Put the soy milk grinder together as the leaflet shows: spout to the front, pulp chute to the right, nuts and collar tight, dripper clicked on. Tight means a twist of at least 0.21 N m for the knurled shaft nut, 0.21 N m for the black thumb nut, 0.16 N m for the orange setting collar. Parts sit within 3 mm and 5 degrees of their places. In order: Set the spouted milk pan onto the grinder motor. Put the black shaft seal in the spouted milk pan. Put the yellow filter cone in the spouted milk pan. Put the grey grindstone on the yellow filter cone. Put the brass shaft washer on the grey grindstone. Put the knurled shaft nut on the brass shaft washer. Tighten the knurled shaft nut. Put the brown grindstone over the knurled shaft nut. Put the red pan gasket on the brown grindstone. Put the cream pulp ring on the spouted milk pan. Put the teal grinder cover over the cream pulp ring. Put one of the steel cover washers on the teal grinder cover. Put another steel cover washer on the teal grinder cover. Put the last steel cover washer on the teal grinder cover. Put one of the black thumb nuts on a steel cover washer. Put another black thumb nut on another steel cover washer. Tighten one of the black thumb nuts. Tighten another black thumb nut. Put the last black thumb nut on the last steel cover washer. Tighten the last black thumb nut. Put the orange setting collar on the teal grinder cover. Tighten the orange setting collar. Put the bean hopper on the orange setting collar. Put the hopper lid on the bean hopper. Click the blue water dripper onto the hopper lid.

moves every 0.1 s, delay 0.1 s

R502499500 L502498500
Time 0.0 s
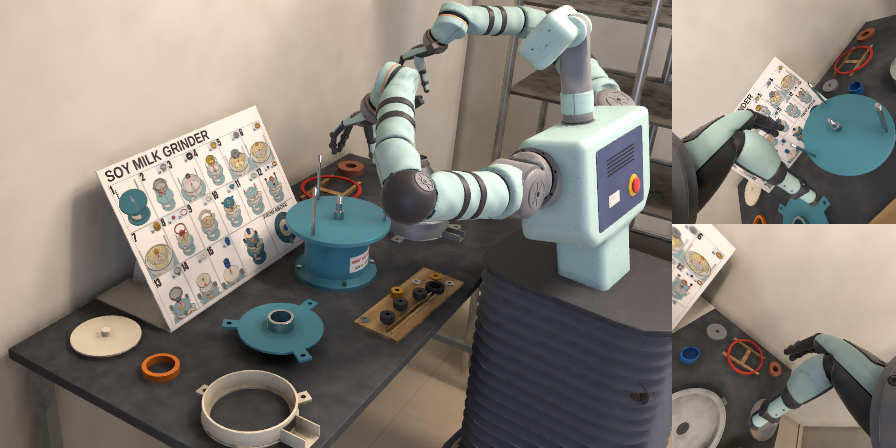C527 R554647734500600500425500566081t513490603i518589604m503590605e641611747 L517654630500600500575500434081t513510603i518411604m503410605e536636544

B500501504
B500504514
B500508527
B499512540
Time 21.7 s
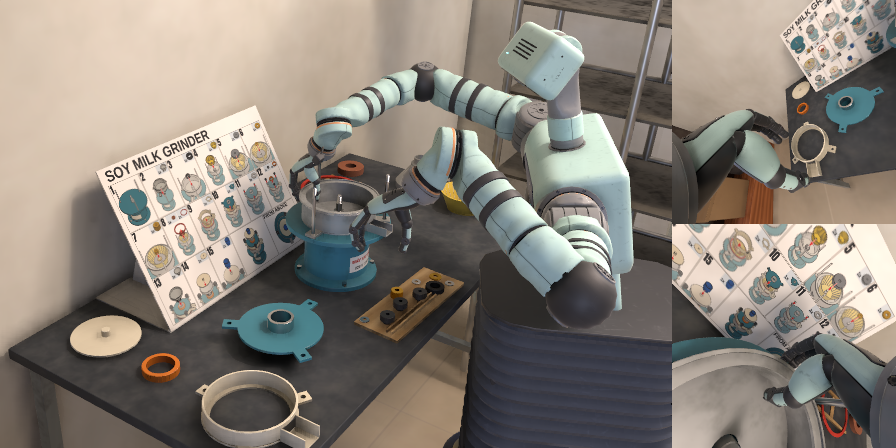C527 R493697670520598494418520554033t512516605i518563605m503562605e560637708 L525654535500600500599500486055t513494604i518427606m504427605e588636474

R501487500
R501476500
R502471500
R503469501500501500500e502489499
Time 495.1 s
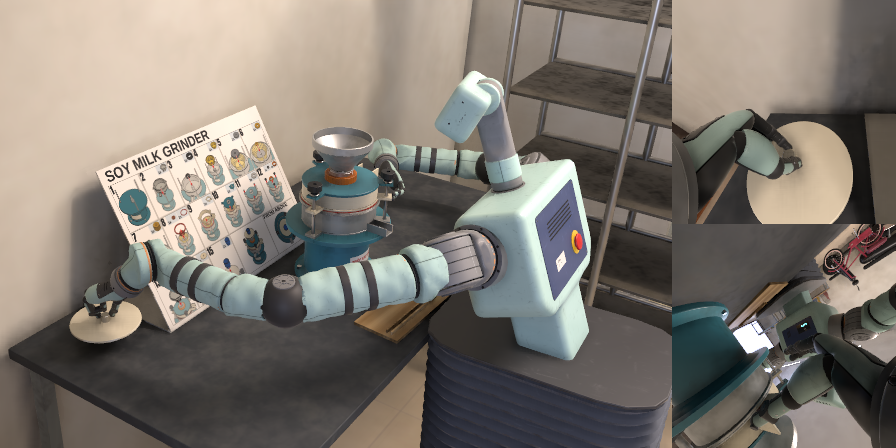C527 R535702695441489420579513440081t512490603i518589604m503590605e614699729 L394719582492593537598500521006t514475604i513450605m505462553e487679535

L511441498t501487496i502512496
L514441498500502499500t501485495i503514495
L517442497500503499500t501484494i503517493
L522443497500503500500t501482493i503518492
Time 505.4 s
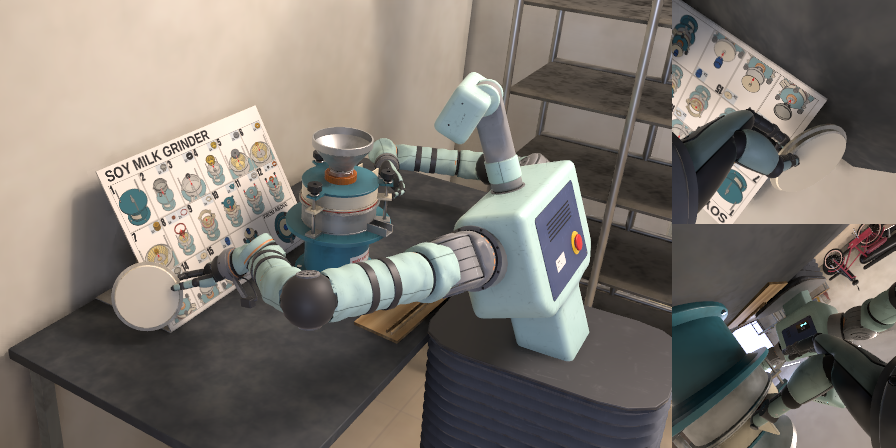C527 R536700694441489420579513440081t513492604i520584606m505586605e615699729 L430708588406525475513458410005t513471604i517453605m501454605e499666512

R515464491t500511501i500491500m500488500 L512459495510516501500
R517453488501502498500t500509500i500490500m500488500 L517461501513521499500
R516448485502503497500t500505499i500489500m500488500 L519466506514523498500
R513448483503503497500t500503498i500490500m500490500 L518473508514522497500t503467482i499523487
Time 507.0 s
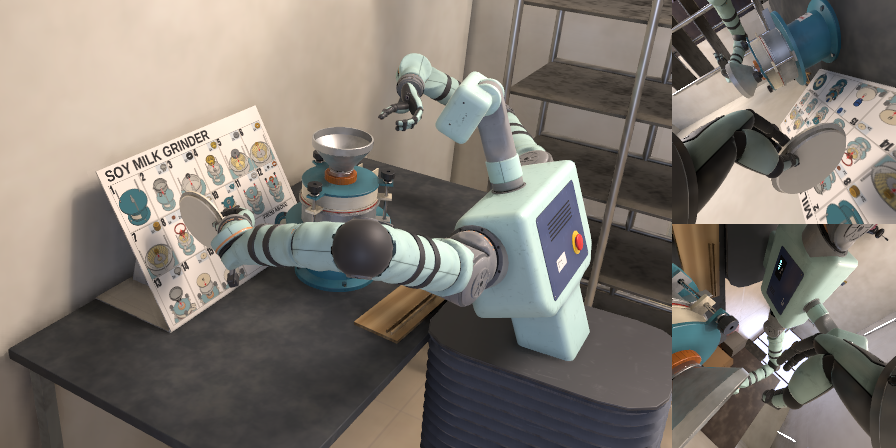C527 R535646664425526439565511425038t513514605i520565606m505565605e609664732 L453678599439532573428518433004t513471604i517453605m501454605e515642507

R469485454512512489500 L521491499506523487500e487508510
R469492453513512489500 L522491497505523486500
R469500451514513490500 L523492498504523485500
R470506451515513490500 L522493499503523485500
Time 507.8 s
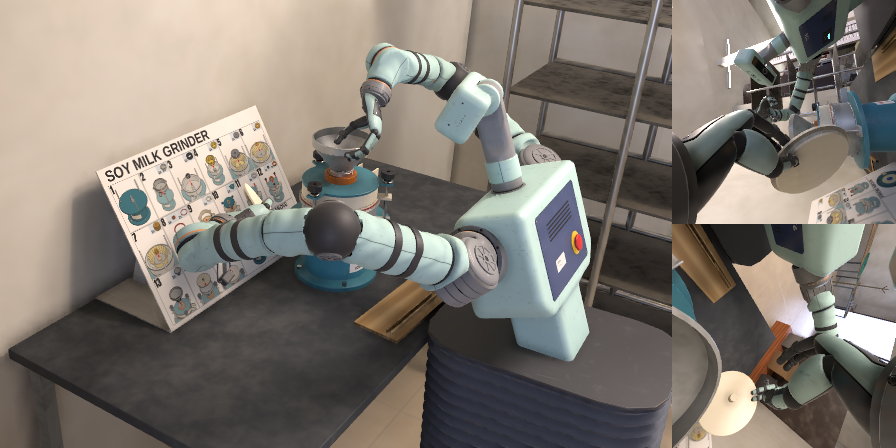C527 R509652622427566486542529414038t513514605i520565606m505565605e573632702 L473675598515536592419558491005t512471604i518454605m501454605e504641525

R484533457514511493500 L520503492495524486500m503514492
R487537459513510494500 L519508492493523487500e486518519
R489539465511508496500 L515513493492520489500e486523515
R491539473509507497500 L510516494493517492500t505468483i498522488m498513493
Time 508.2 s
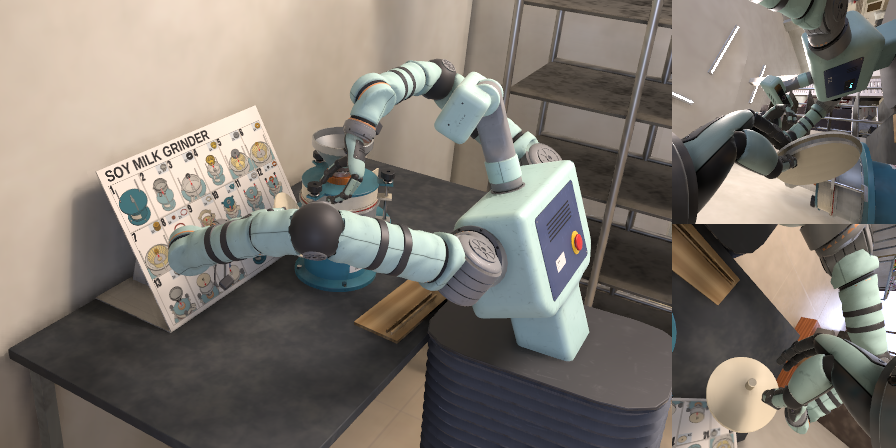C527 R503668605433574511533542415038t513514605i520565606m505565605e562628680 L481679594552536577433573511003t506470603i518457604m508451606e498648532

R493532484506505498500 L507512498496511495500
R493522494503502499500 L504504500t515470484i499515491m497516491
R496511499 Lt518470485m499518490
Lt519469484m501519489
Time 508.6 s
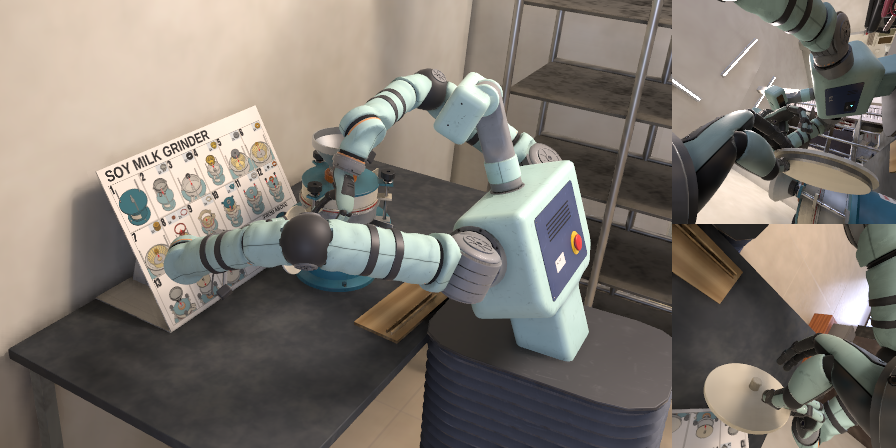C527 R499679601436574518530546416038t513514605i520565606m505565605e558630672 L482683593561536571437577514002t501469602i517459604m501450606e496652534

hold
Lt518468483
hold
Lt520468483
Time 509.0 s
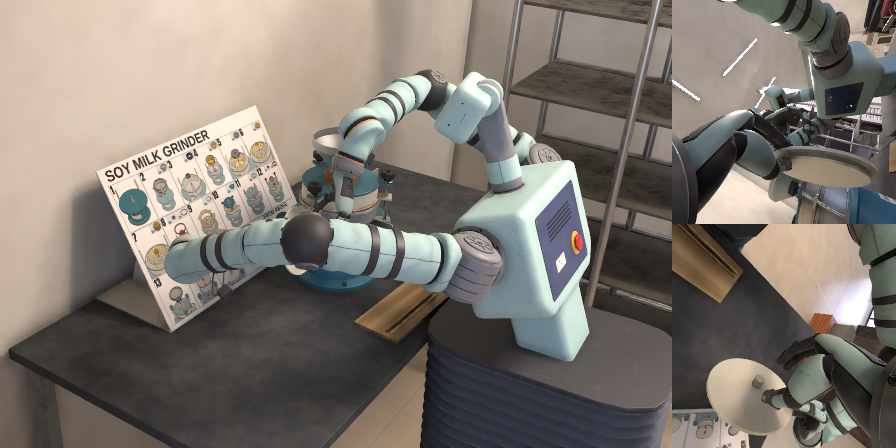C527 R499679601435574518530546416038t513514605i520565606m505565605e558631672 L482682593560536571437577514002t503469602i517459603m505451606e496652534

L503498501
R501499502 L504497501t520467482
L504497501
R502498501 Lt520467481
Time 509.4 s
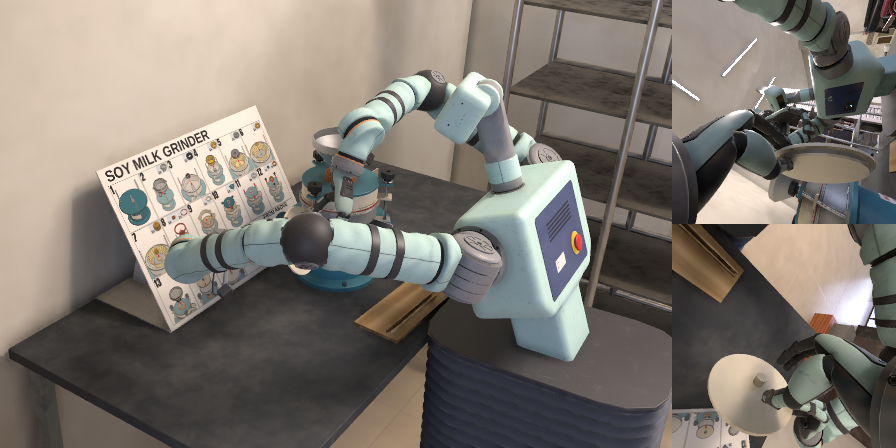C527 R499679601435574518530546416038t513514605i520565606m505565605e558631673 L483682594560536571437576514003t505470603i517457604m505451606e496652534

hold
hold
R500504499502502507500 Lt514466480i499522488m499515491
R500510498504504513500 Lt508467481i499525486m499511493
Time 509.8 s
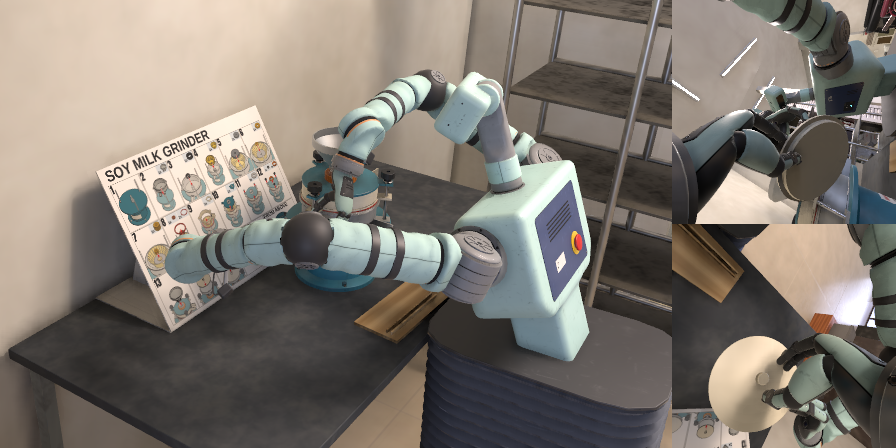C527 R499680601433571519527548417038t513514605i520565606m505565605e558630672 L482682594560536571437577514000t524469603i517452606m505460602e496652534

R501511498504505515500 Lt498470484m499505497
R501510497504505515500e505489489 Lt492474486i499525485m499501499
R500511497504504514500m500501500e504490487
R498511499503503513500 Lt491473486m500502499
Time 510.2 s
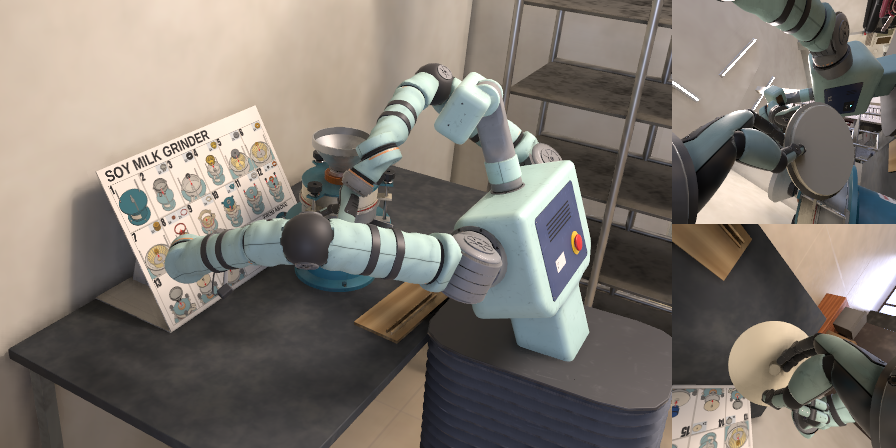C527 R498685600420553528509557418037t513514605i520565606m505563605e561625668 L482682593560537571437576514000t527467602i517453605m503460601e496652534

R495509502502502508500
R492506504m500503501 Lt491472485m501506497
R493503503i501499500
Ri501499500m500503501 Lt493470484m502510495
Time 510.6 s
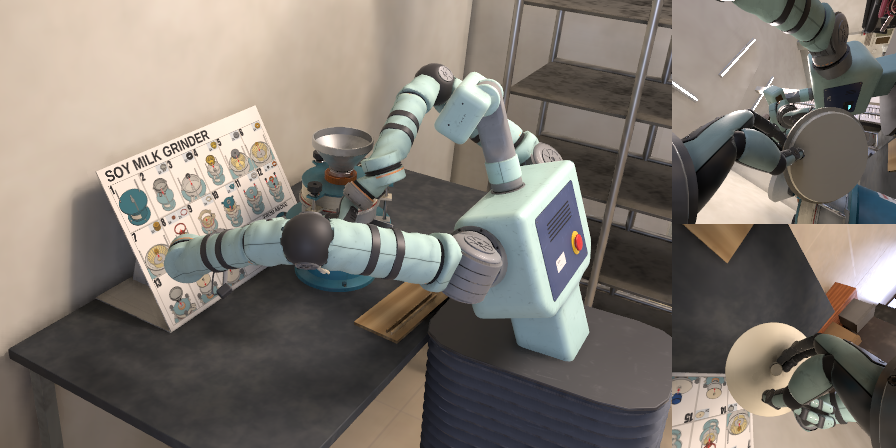C527 R495688601417547530504558419037t513514605i520565606m506563605e560626666 L482682593560537571437576514003t522469603i518453605m502455604e496652534

Ri500499499m500503500
hold
R501498501m500504501 L505497501t494470484i498525486m502512493
R503496500497499499500 L507495500
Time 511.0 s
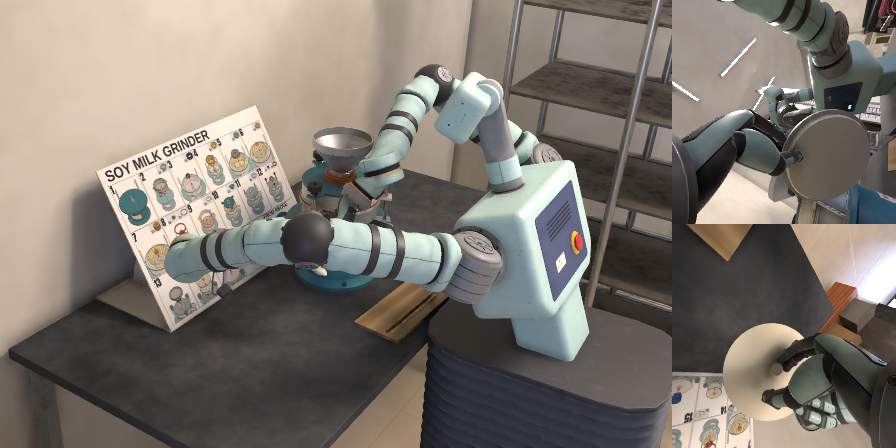C527 R495688601417547530504559419037t513514605i521565605m506563605e560625666 L483682593560537571437576514004t520470603i518453605m503454605e496651534

R506493500494498498500m500505501 L510492498
R508491500493497497500 L513490498t494470484
R509490499492496497500i499498501 L514489497
R509490499491495496500 L514488496500501499500
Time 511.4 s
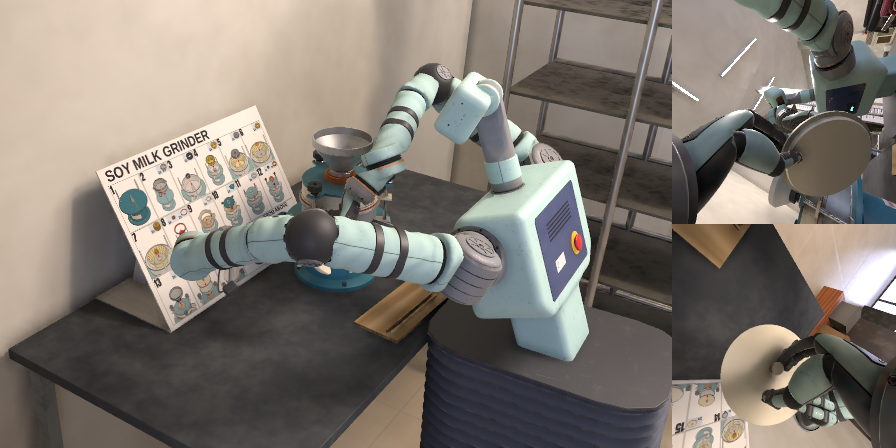C527 R498685600418553521510550414039t513514605i521566605m506565605e561627673 L486679592560537571437576514005t517470604i518453605m504453605e498648530

R510490499491495496500m499503501 L514487496
R510490498491495496500 L514487496t496468483i498523487
R511489498491495496500m500501501 L514487495
R511489498490495496500 L515487495
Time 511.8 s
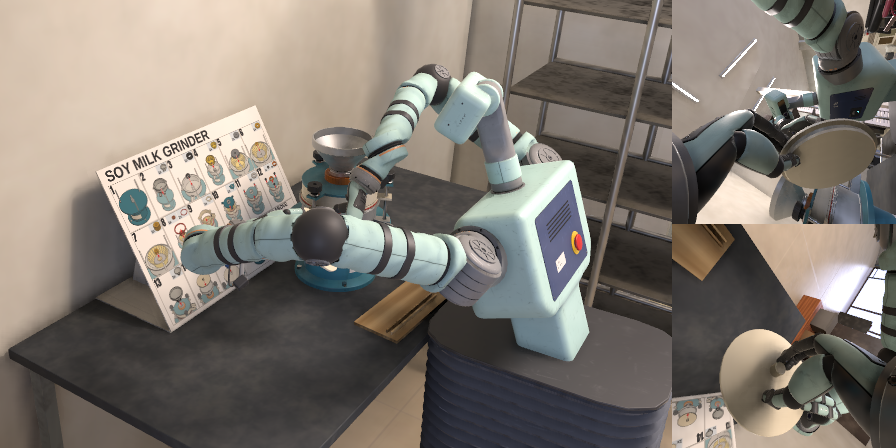C527 R503682599421560507520537409039t513514605i520564606m505568606e561630681 L492675590561536571437577514005t513471604i518454605m504452606e502645525

R511489498490495496500m500498500 L515487495
R511489498490495496500m500497499 L514487496
R511490498490495496500 L514488496
R510491498491495496500 L513488496
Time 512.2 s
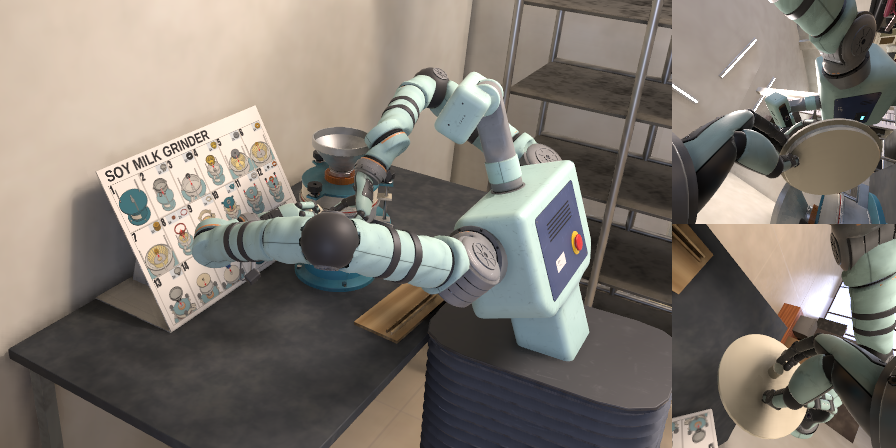C527 R508678597424565492528522407038t512514605i520564606m505565606e561635688 L497670589560537571437577514006t512471604i518454605m504452606e505644519

R509492498492495496500 L512488496
R509492498492495496500 L512489496
R508493499493496497500i500501500 L511491497t502469484m500517490
Rt501499500 L508493498
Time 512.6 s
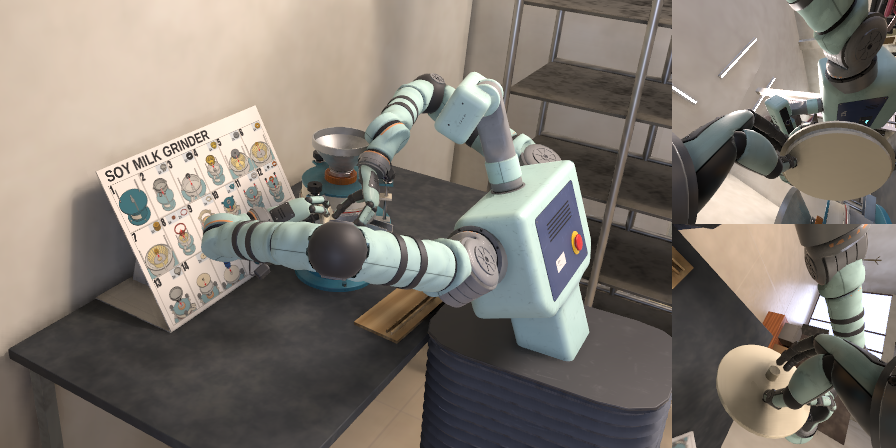C527 R511675596429567481535510407037t512515605i520564606m505565605e561639692 L501667587560537571437577514005t508470603i518455605m504450607e508645513

R502498500498499499500
Lt508470485i498521488m500519489
hold
R500499500500500500500t500497500i500501500m500501500 L502498501500501499500t513470485m500520488
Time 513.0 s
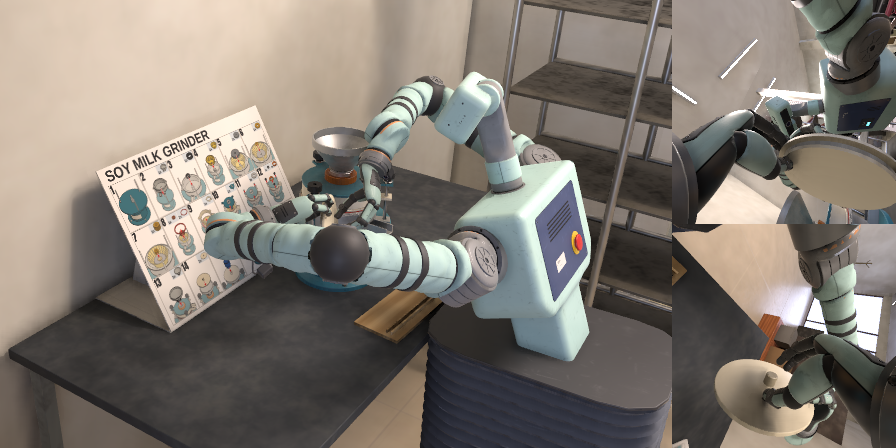C527 R512675596430568479536509407037t513515604i520564606m505565605e561640693 L501666587561536571437577514004t504470603i518457604m502449607e508645513

R500499499500502499500t500496500 L500498501498500495500
R499499499500503499500t499495500i500502500m500502500e500495496 L498499501497499490500
R498499499501503499500t499494500i500502500e500495496 L497500502496499488500t514469484
R499498498501504498500t499494500i500502500m500502500 L497501502496500488500
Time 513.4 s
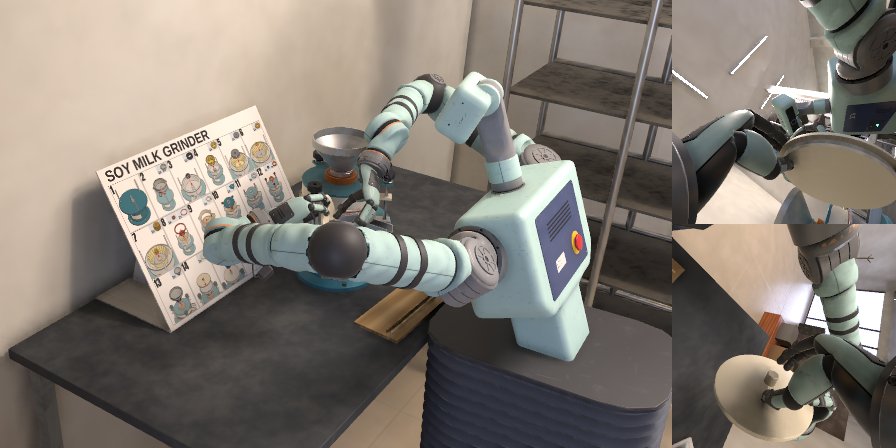C527 R511675595430569482533509406041t514512604i520566606m505567605e561638691 L500666587564532570447584510004t505470603i518457604m504449607e507645515

R499499498501504498500t499493500i500503500m500502500 L497501502496500488500
R498499499501504498500m500502500 L497501502496499488500t515469484i498519489m500520487
R498499499501503498500t499493500i500503500m500503500 L497501502496499488500
R499500498501503498500i500503500 L497501502496500488500t516468483
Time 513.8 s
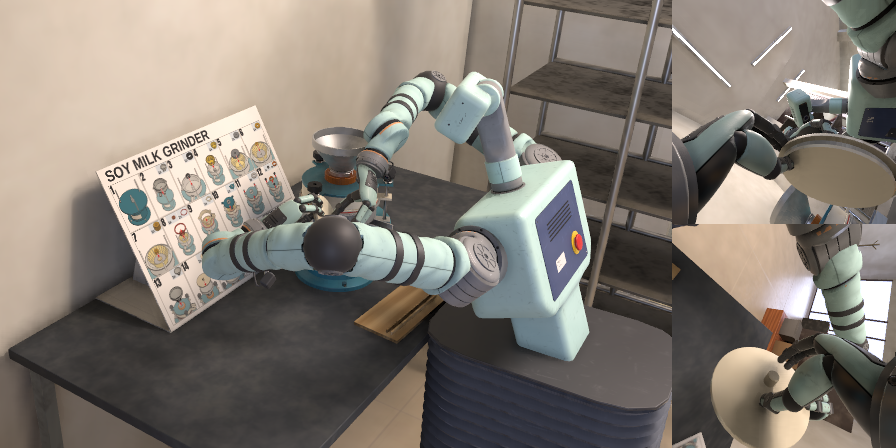C527 R510675595431572488527509404049t513508604i520569606m505569605e561636688 L497668588568524569463593505005t506470603i518456604m504450606e505645518

R498500498501503498500t499493499i500503500m500503500 L497501502496500487500
R498499499502503498500 L498501502496499488500
R500499499501502499500 L500499501t514468483i498521488m500519489
L502498500499500498500
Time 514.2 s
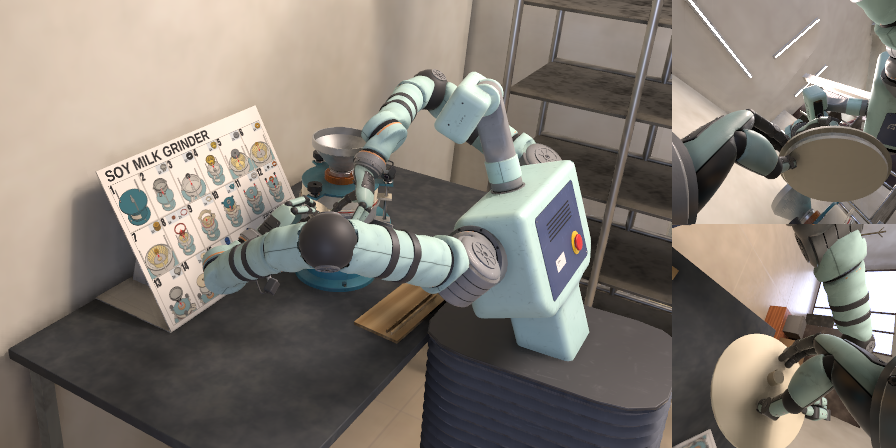C527 R509675594433574492523511403057t513502604i520572606m505572605e561634686 L496669589571517569477597500005t509471603i518455605m504451606e504645521

Rt500504501i500499500m500499500 L502498500500500499500
R501499501t500511501i500496500m500496500 Lt515467483
Rt501518500i500493500m500493499
Rt501521498i499490499m500490498 L503497500
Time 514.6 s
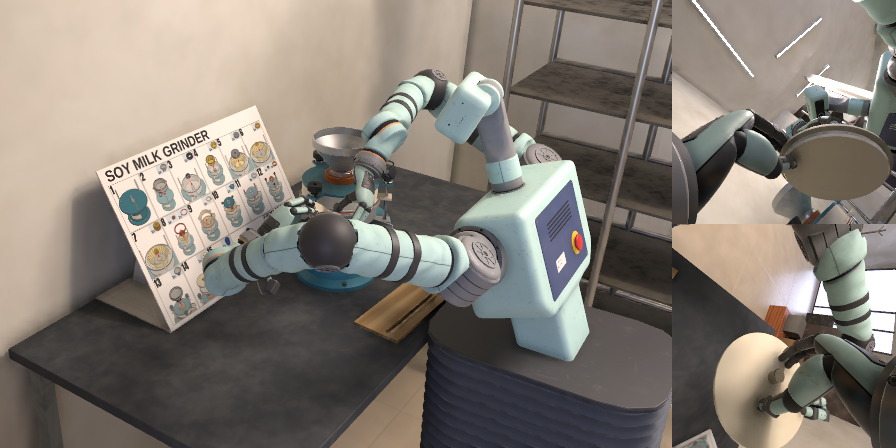C527 R509675594433574492523510403046t513510604i520569606m505568605e561634686 L495669589571516569478597500006t510471604i518455605m504451606e504645521

Rt501523495i499487498m500488497
R502500500t501520495i499486498m500487498
Rt501517495i499486498m500487498 Lt515467482m501519488
Rt501513496i500488498m500489498
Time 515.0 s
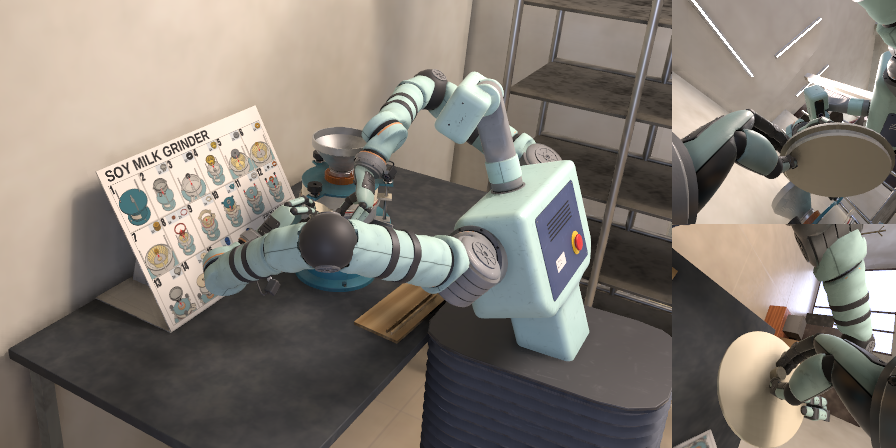C527 R509675594433574492523510403012t514531601i519556604m505554603e561634686 L496669589571516569478597500006t510471604i518455605m504451606e504645521

Rt502514495i500489498m500491498
Rt502516494i499489498m500491498
Rt502519492i499489497m500491497 Lt516466481
Rt502520492m499490497
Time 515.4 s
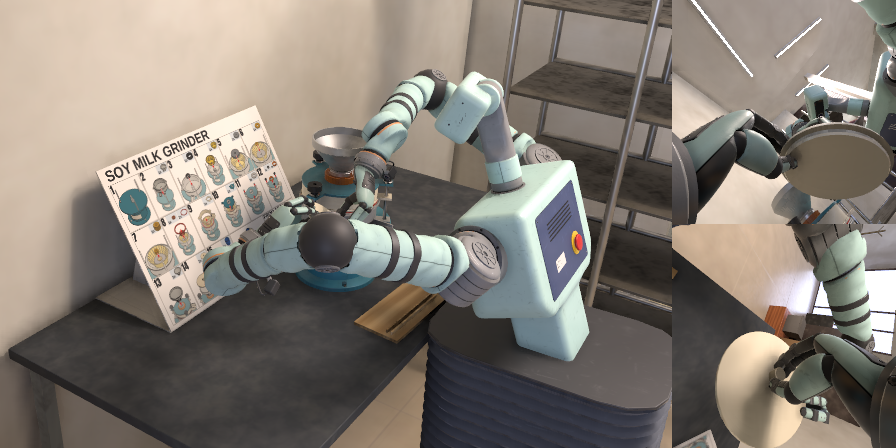C527 R509675594433574492523510403010t514530602i520553605m505552604e561634686 L496669589571516569477597500006t510471604i518455605m502451606e504645521

Rt502521491i498488496 L502498500
hold
hold
hold
L503497500500500500500t513470485i498518490m502516491
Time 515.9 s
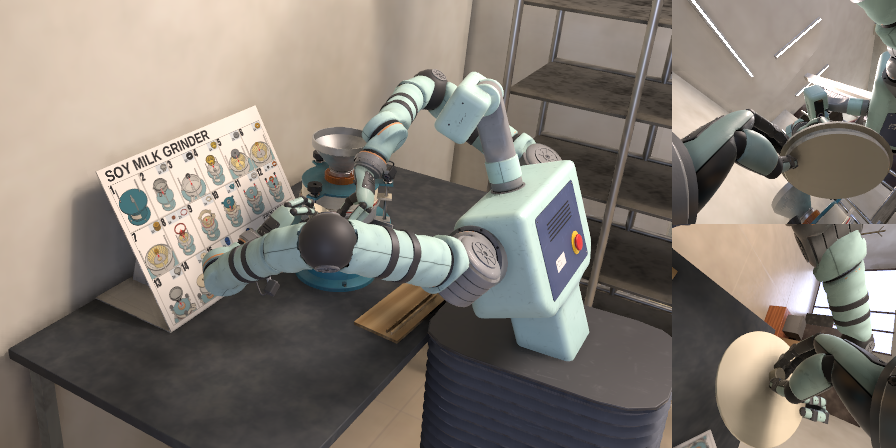C527 R509675594433574492524510403009t513530603i519553605m504551604e561634686 L495669588571516569477597500006t510471604i518455605m502451606e504645521

Lt507487496i499508497m501507497
Lt500501500i500499500m499500500
Lt500501500m499499500
Lt501501500i500498500m499498500
